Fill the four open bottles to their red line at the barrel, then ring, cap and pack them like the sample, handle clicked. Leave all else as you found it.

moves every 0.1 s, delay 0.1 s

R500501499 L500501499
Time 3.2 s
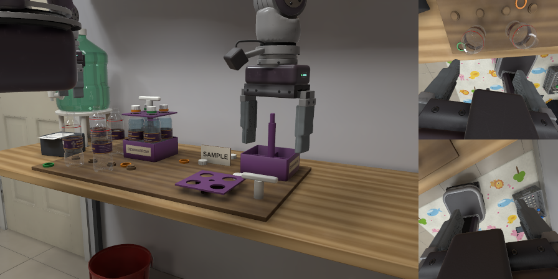C511 R525531393500600500570500429094e497411380 L396517512500600501570501429094e388403475

R503498510501500498500 L509497502501501499500
R508492527503500495500 L523492508503503497500
R513488544505499493500 L536487513504505494500
R517486557507499491486 L547483517505507492460
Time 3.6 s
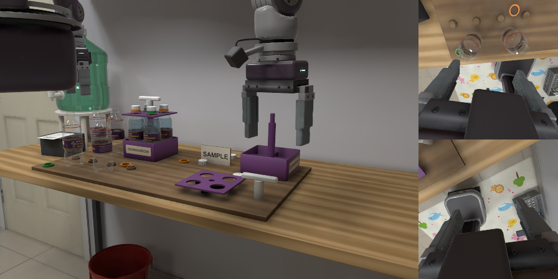C511 R529528404506600504571498429094e494411385 L405514515504600504567500426094e391402474

R516486563509500490500 L552482518505508492460
R514486566511500489500 L554480519506508492472
R513486567513498487500 L555480519506508491500
R513484568516496485500 L555479518506508491500
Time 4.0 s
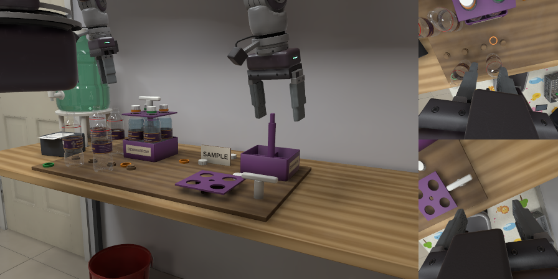C511 R536522433523596518571496430080e490412395 L429505523516598511558499419036e398402472

R511482566517494485500 L553480517506507491500
R508480562517494486500 L549481516506507491500
R505478561517494486500e481519504 L544484515505507492500e507502501
R500475562518494487500 L536487512504505494500
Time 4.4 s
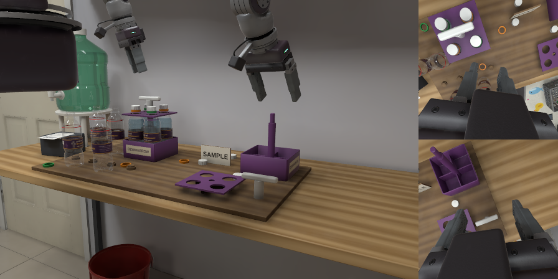C511 R541513460540582542576497435080e484416401 L451497531529594516549500413036e405404472

R495471560519496487500e474533497 L526490508503504496500e506503502
R495466556522503486500e478523505 L514494504502502497500
R496464549523512486500e482510517
R501466534522523488500
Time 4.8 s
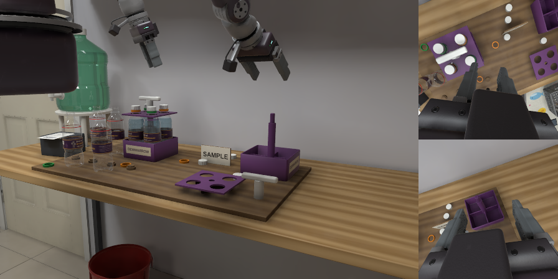C511 R540499485557557559571501430080e475425405 L458494533533593517546500411036e407404473

R500472517520531491500
R489485500514536496500
R475499487508538500500
R459514475502539504500
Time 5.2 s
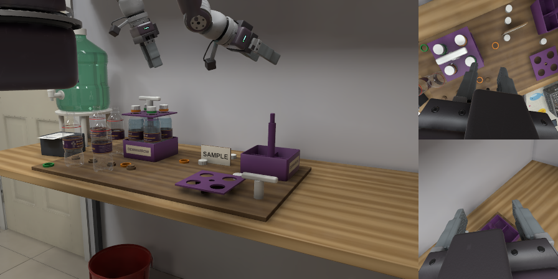C511 R536492487585541532529514405080e466426417 L458494533533593517546500411036e407404474

R448524468496538508500
R443530466493535511500
R445530468492530512500 L500500499
R454526472493524510500
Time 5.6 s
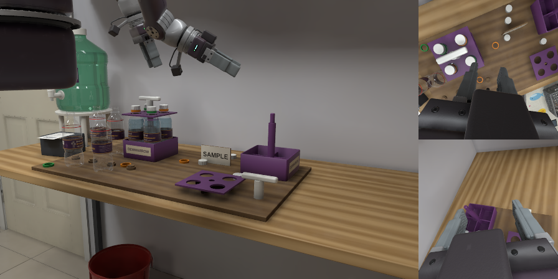C511 R512502474583553484477507403080e454432427 L457494533533593517546500411036e407404474

R467519479495517507500
R484510488497510504500
R495504494
hold
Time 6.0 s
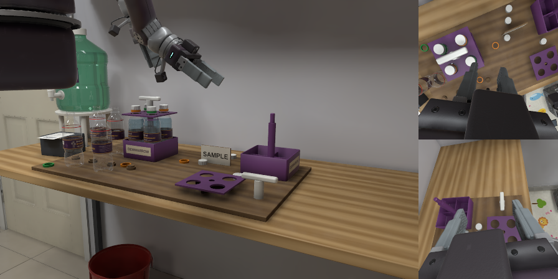C511 R503507469576557469462500408080e452436430 L458494533533593517546500411036e407404474

hold
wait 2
R501501497 L500501497
R501502497
hold
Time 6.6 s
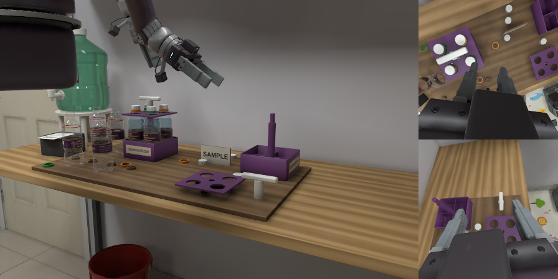C511 R503507469576557468461500408080e452436430 L458494533533593517546500411036e407404474

hold
hold
R500500498 B501503504
B503511512
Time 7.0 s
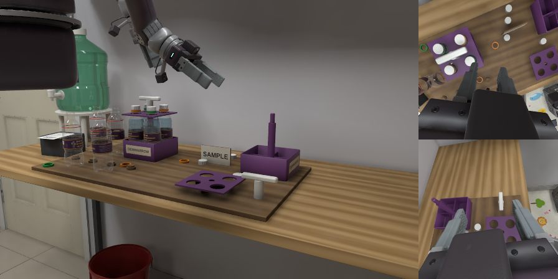C511 R503507469576557469462500408080e452436431 L457494533533593517547500411036e407404474

B506522522
B508532532
B509542542
B511549550
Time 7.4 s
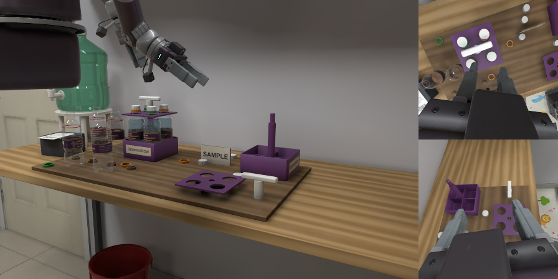C511 R487508491578557476471500404080e439436447 L436495550531593520555500416036e391404486

B512555556
B512559560
B513562563
B513563564
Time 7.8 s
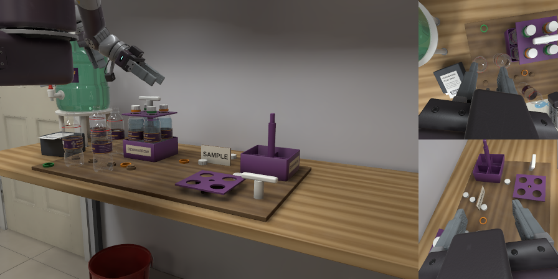C511 R451508527581557490488500401080e412434474 L390495576527593526569500427036e356402502

B513561563
B512559560
B511554556
B509547550
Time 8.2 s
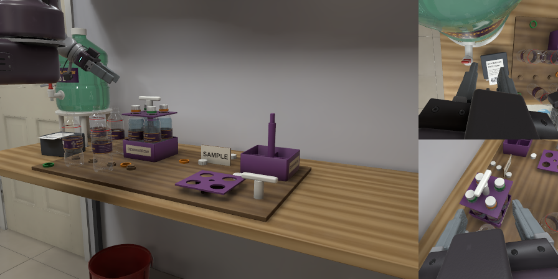C511 R408507554582557505506500400080e379434496 L339494591522593530581500441036e320401514

B508540542
B507531531
B506520520
B504509509
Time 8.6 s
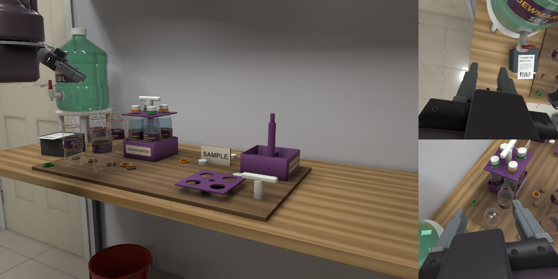C511 R382507567581557514517500401080e360435505 L310494596519593532586500450036e298403518

hold
hold
hold
hold
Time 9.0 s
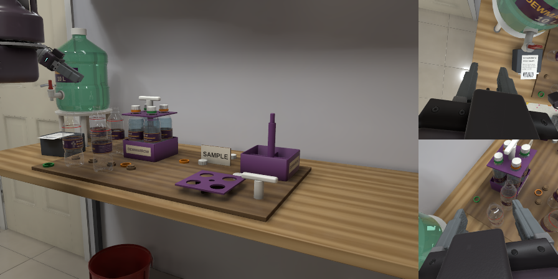C511 R383507567581557514517500401080e359435506 L311494596518593532587500450036e298403518

hold
hold
hold
hold
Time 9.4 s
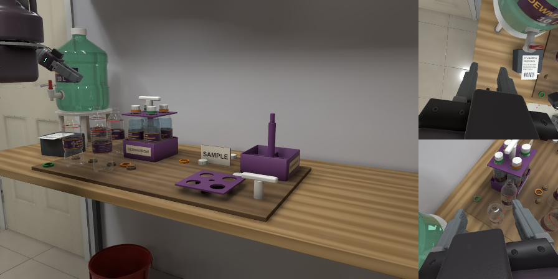C511 R382507567581557514517500401080e359435506 L310494597519593532587500450036e298403519

hold
R498516499
R497533499
R497545499
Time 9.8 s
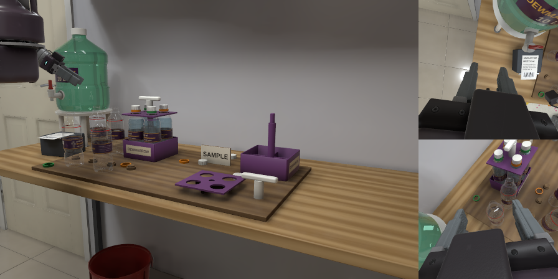C511 R382514567581557514517500401080e358440508 L310494597518593532587500450036e298403519

R497550499500499500500
R497544499
R497534499
R498519499
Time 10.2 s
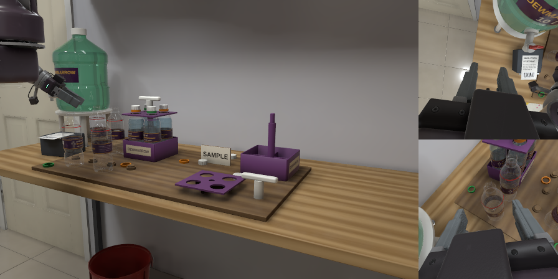C511 R382533567581557514517500401080e357456510 L310494597518593532587500450036e298403519

R499506499
hold
hold
hold
hold
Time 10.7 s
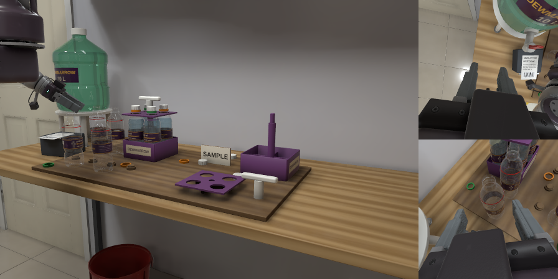C511 R382534567581557514517500402080e357457510 L310494597518593532587500450036e298403519

R498500499
R497500499
R497500498
hold
hold
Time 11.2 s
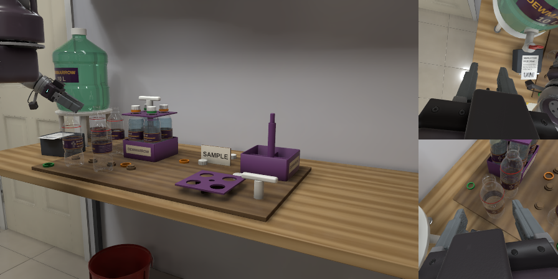C511 R381534567581557514517500402080e356457510 L310494597518593532587500450036e298403519

R511510499
R522520498500500500497
R525522499
R522520500501499501497
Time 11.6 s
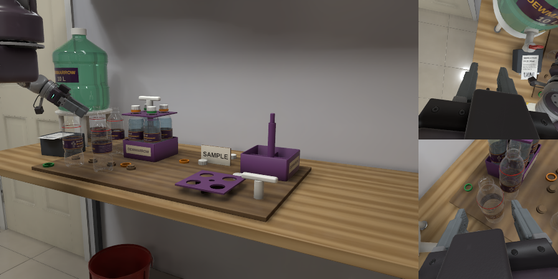C511 R389540567581557514517500402077e360460511 L310494597518593532587500450036e298403519

R521519500
R519517501500500500497
R518515502
R516514502500500500497
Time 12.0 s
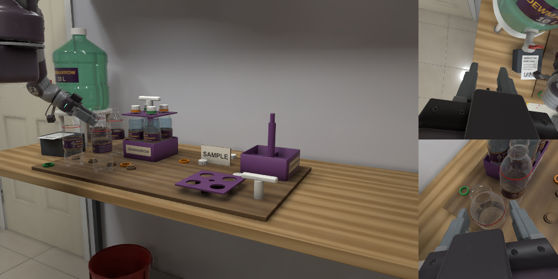C511 R398548568581558514517500402071e366465513 L310494597519593532587500450036e298403519

R510509500
R503503499501499500497
hold
R499500499500500500497
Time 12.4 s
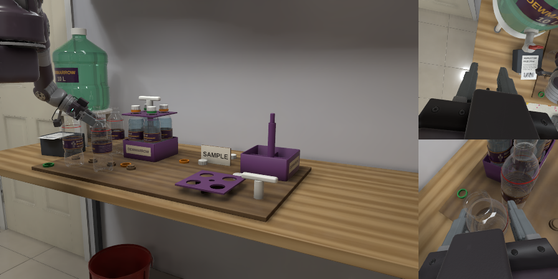C511 R401551569580558515518501402065e367467513 L310494597518593532587500450036e298403519

R499500499
R499500499500500500497
R499500498
R499500498500500500497
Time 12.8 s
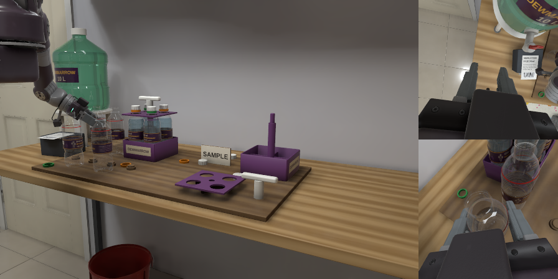C511 R401551569580558515518500402061e367467513 L310494597518593532587500450036e298403519

R499498499
R499488499500497500497
R497477500500492499497
R491471503500484499497
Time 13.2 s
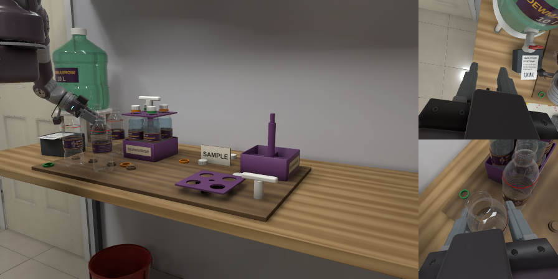C511 R400546569579558520524500403059e367460513 L310494597518593532587500450036e298403519

R483470507500476499497
R476472509500473500497
R471473510500472500497
R468475511500472499497
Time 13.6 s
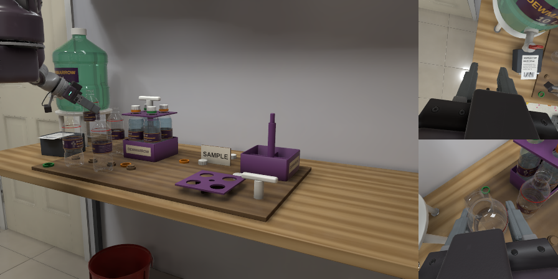C511 R391533574565557549560501420059e366442506 L310494597519593532587500450036e298403519

R465477511500472499497
R463477512500472499497
R463478511500473500497
R465481510500475500497
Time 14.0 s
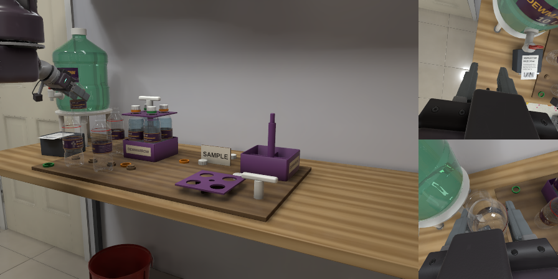C511 R376522579539557572588500452059e366432500 L310494597519593532587500450036e298403519

R471485508500479500497
R483491504500488500497
R494497501500496500497
hold
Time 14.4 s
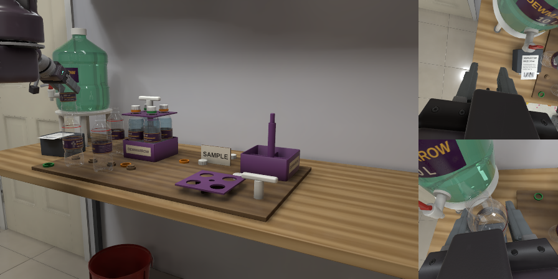C511 R368518582524557578596500471059e367428498 L310494597519593532587500450036e298403519

R499501500500500500497
R496501500501500500497
R480502500502500501497
R462505501502500502497
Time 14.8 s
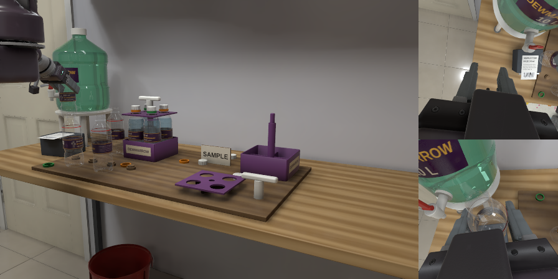C511 R365519582524557579596501471058e366429498 L310494597518593532587500450036e298403519

R449514505502500503497e477526505 Le504505506
R443524508503500503497 L500502497
R444534511504500503497 L514509492
R450540514504500504497 L529516487
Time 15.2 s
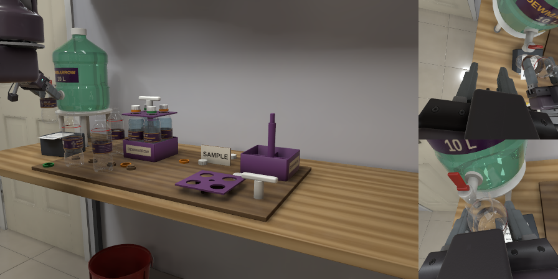C511 R342528586523554581595506470058e352444500 L313496596519593532587500450036e299403518

R464544515503499504497 L542521483
R478544515503499504497 L548525479
R495534516503499503497 L542522481500499500500
R508523516502498502497 L531517485
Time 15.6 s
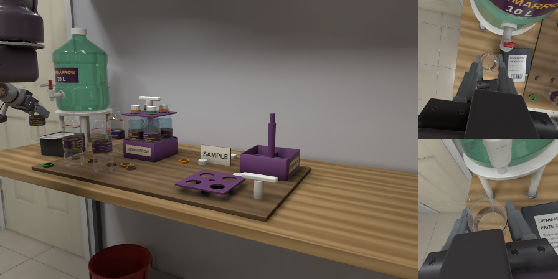C511 R333546594521552583595511469058e348468503 L332505588518593533587501451036e310404518

R515514516 L516509491
R517508516501499500500 L503504496
R518503517 L498501498
R517501515
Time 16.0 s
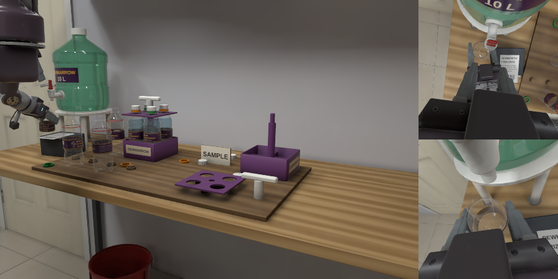C511 R340550601519551584595512471058e353474506 L336507586518593533587501451036e312405518

R510500508
hold
R500500499
hold
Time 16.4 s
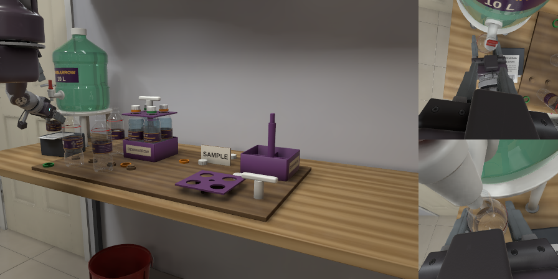C511 R343550604519551584595513471058e355475508 L337507586518593533587500451036e312405518

hold
hold
L497502498
L496502499
hold
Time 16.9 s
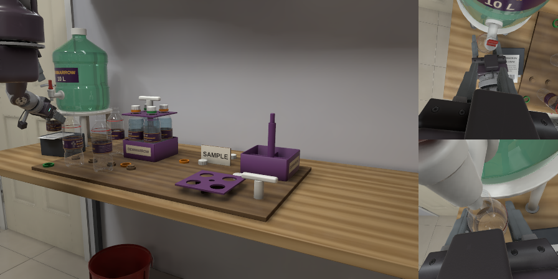C511 R343550604519551584595513471058e355475508 L336507586518593533587500451036e312405518

hold
L498501498
hold
L500501501
L505502510
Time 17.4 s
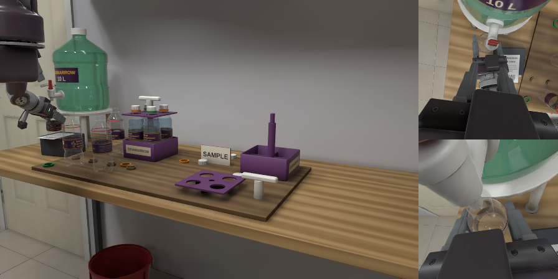C511 R343550604519551584595513471058e355475508 L336507587518593533587500451036e312405519

L510503518500501499500
L511503520
L509504518
L507504513
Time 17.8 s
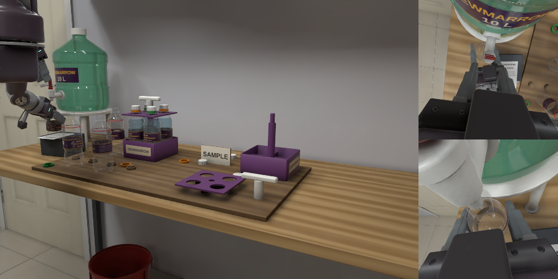C511 R343550604519551584595513471058e355475508 L341508595519593532587500450036e315411523

L505503509501500499479
L502503504
L499502501
hold
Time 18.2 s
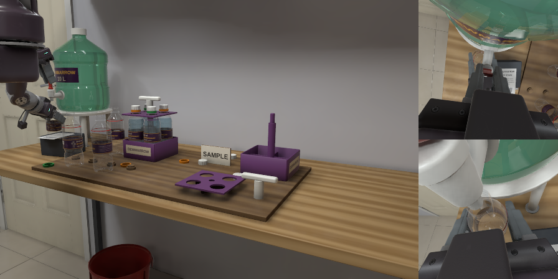C511 R342550604519551584595512471058e355475508 L343509598519593532587500450017e316413525

hold
hold
hold
L496502495
L494504490
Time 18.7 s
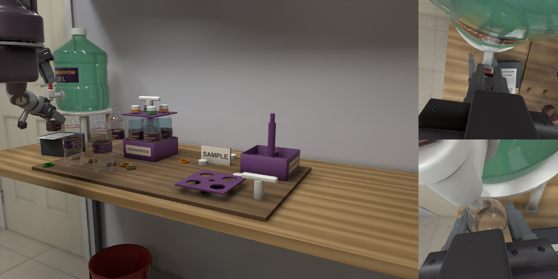C511 R343550604519551584595513471058e355475508 L343509598519593533587500450017e316413525

R499500498 L492508486500499501500
L491512486499499501497
L493516488
L494518492
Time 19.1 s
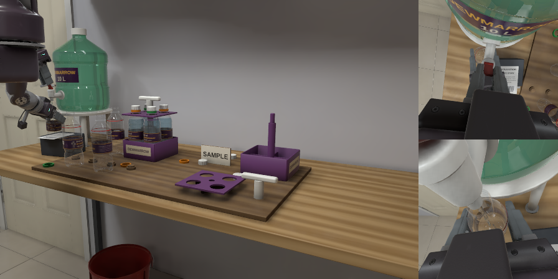C511 R342550604519551584595513471058e355475508 L341512594518593533587500451017e315412524

L496513495500500500500
L498507498
hold
hold
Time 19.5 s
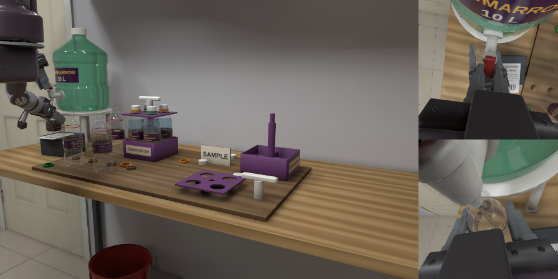C511 R343550604519551584595512471058e355475508 L340515593519592533587500451017e315413524

hold
hold
hold
hold
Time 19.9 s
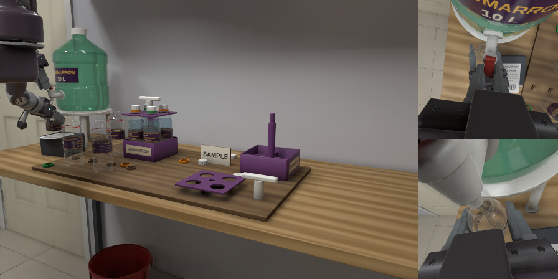C511 R343550604519551584595512471058e355475508 L340515593519592533587500451017e315413524

hold
hold
hold
hold
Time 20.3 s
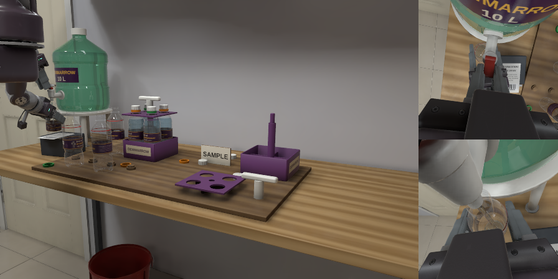C511 R343550604519551584595512471058e355475508 L340515593519592533587500451017e315413524

hold
hold
hold
hold
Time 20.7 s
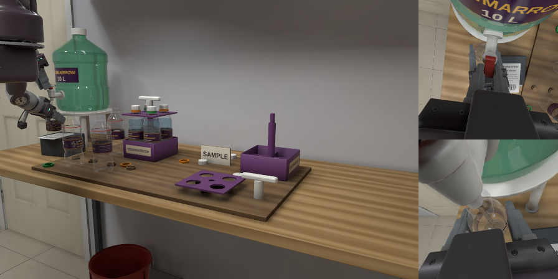C511 R343550604519551584595512471058e355475508 L340515593518592533587500451017e315413524

hold
hold
hold
hold
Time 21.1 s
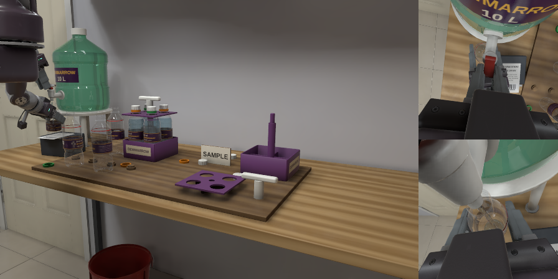C511 R343550604519551584595512471058e355475508 L340515593518592533587500451017e315413524

hold
hold
hold
hold
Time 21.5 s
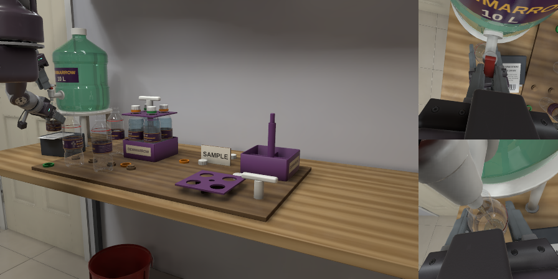C511 R343550604519551584595512471058e355475508 L340515593518592533587500451017e315413524

hold
hold
hold
hold
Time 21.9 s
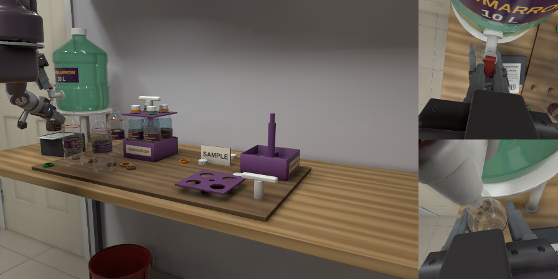C511 R343550604519551584595512471058e355475508 L340515593518592533587500451017e315413524

hold
hold
hold
hold
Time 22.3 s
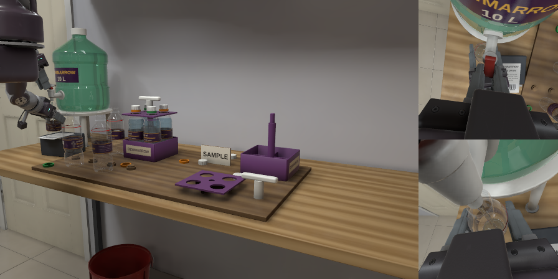C511 R343550604519551584595512471059e355475508 L340515593518592533587500451017e315413524

hold
hold
hold
hold
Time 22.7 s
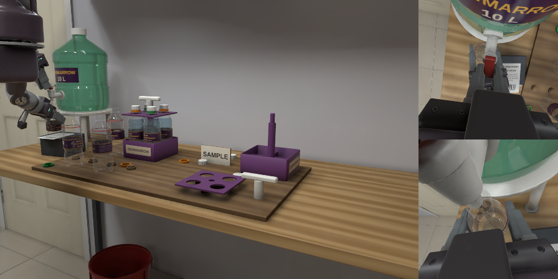C511 R343550604519551584595512471059e355475508 L340515593518592533587500451017e315413524

hold
hold
hold
hold
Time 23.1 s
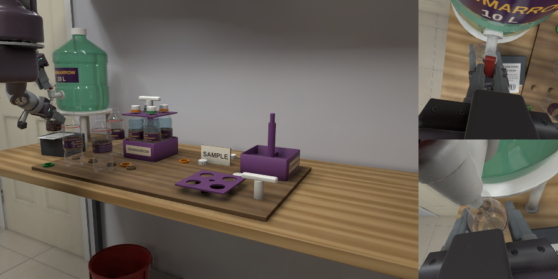C511 R343550604519551584595512471059e355475508 L340515593518592533587500451017e315413524

hold
hold
hold
hold
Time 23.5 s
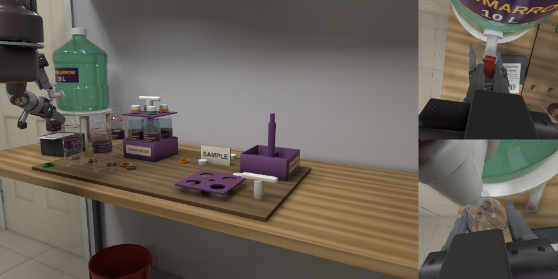C511 R343550604519551584595512471059e355475508 L340515593518592533587500451017e315413524

hold
hold
hold
hold
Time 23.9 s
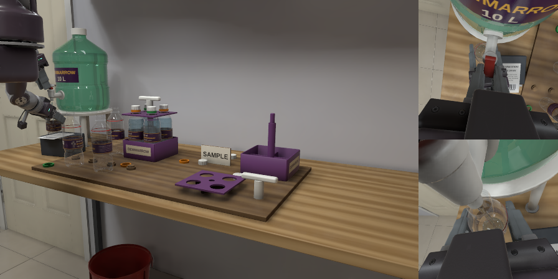C511 R343550604519551584595512471059e355475508 L340515593518592533587500451017e315413524

hold
hold
hold
hold
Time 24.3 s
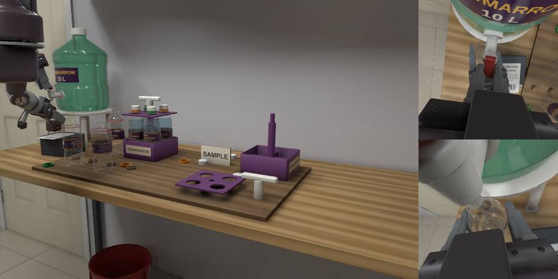C511 R343550604519551584595512471059e355475508 L340515593518592533587500451017e315413524

hold
hold
hold
hold
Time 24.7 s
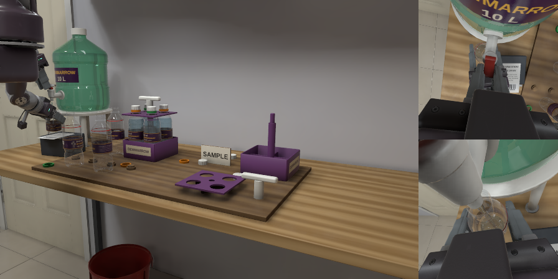C511 R343550604519551584595512471059e355475508 L340515593518592533587500451017e315413524

hold
hold
hold
hold
